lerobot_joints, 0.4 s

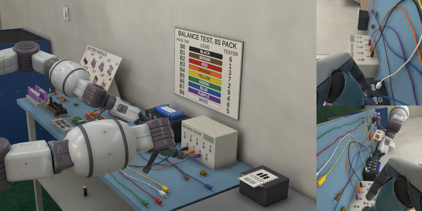R joints -47 93 84 78 147 -58 -131, 757 -660 150, 78 4 -62, 2 100 8, 5, tips 21 40 153, 24 77 155, 9 54 93. L joints 134 9 -106 88 30 -44 24, 893 -247 84, 77 13 -62, -24 97 -10, 0, tips 21 -45 153, 24 -72 155, 9 -55 79. Torso joints 276. Base. Camera -26 -1702 763, 53 78 -32, 83 -56 0
{"right_j1.pos": -46.6, "right_j2.pos": 93.4, "right_j3.pos": 84.0, "right_j4.pos": 78.5, "right_j5.pos": 147.4, "right_j6.pos": -58.0, "right_j7.pos": -130.9, "right_grip.pos": 4, "right_thumb_x.pos": 21.3, "right_thumb_y.pos": 40.3, "right_thumb_z.pos": 152.7, "right_index_x.pos": 23.8, "right_index_y.pos": 76.9, "right_index_z.pos": 155.1, "right_middle_x.pos": 8.9, "right_middle_y.pos": 53.7, "right_middle_z.pos": 92.8, "left_j1.pos": 133.5, "left_j2.pos": 8.8, "left_j3.pos": -106.0, "left_j4.pos": 87.8, "left_j5.pos": 30.5, "left_j6.pos": -43.5, "left_j7.pos": 23.8, "left_grip.pos": 0, "left_thumb_x.pos": 20.5, "left_thumb_y.pos": -44.9, "left_thumb_z.pos": 153.0, "left_index_x.pos": 24.2, "left_index_y.pos": -72.4, "left_index_z.pos": 154.9, "left_middle_x.pos": 8.8, "left_middle_y.pos": -55.4, "left_middle_z.pos": 78.7, "t1.pos": 276.0, "forward.pos": 0.0, "left.pos": 0.0, "turn_left.pos": 0.0}

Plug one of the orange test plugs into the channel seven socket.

{"right_j1.pos": -46.5, "right_j2.pos": 93.4, "right_j3.pos": 84.0, "right_j4.pos": 78.5, "right_j5.pos": 147.4, "right_j6.pos": -58.0, "right_j7.pos": -130.8, "right_grip.pos": 4, "right_thumb_x.pos": 21.4, "right_thumb_y.pos": 40.0, "right_thumb_z.pos": 153.0, "right_index_x.pos": 23.2, "right_index_y.pos": 76.3, "right_index_z.pos": 154.4, "right_middle_x.pos": 8.9, "right_middle_y.pos": 53.6, "right_middle_z.pos": 92.6, "left_j1.pos": 134.6, "left_j2.pos": 4.8, "left_j3.pos": -105.0, "left_j4.pos": 88.5, "left_j5.pos": 31.8, "left_j6.pos": -64.3, "left_j7.pos": 32.8, "left_grip.pos": 0, "left_thumb_x.pos": 23.6, "left_thumb_y.pos": -66.2, "left_thumb_z.pos": 145.9, "left_index_x.pos": 27.6, "left_index_y.pos": -52.8, "left_index_z.pos": 147.4, "left_middle_x.pos": 8.8, "left_middle_y.pos": -54.7, "left_middle_z.pos": 79.1, "t1.pos": 275.3, "forward.pos": 0.1, "left.pos": 0.0, "turn_left.pos": 0.0}
